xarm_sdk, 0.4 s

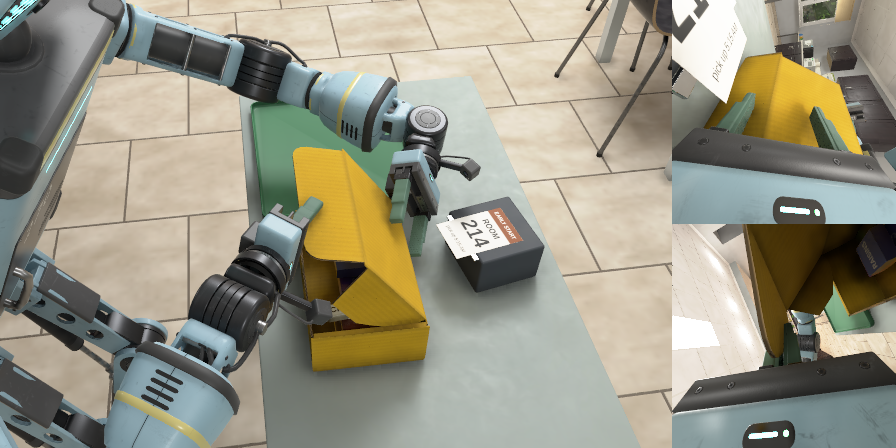R 472 -15 231, 34 93 -12, -22 -5 -97, 2. L 604 72 104, -12 -98 -14, -36 -9 93, 77. Base. Camera 565 -680 916, -6 68 -73, 100 9 0
right.set_servo_cartesian([472.4, -14.9, 231.1, -97.2, 10.7, -21.3])
right.set_gripper_position(18)
left.set_servo_cartesian([604.5, 72.5, 104.3, 98.4, -20.4, -9.8])
left.set_gripper_position(597)
base.move(0.0, 0.0, 0.0)

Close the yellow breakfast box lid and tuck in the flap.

right.set_servo_cartesian([472.0, -12.1, 215.8, -87.6, -3.3, -20.1])
right.set_gripper_position(0)
left.set_servo_cartesian([602.6, 67.8, 103.3, 97.8, -20.1, -9.5])
left.set_gripper_position(596)
base.move(-0.1, 0.0, 0.0)
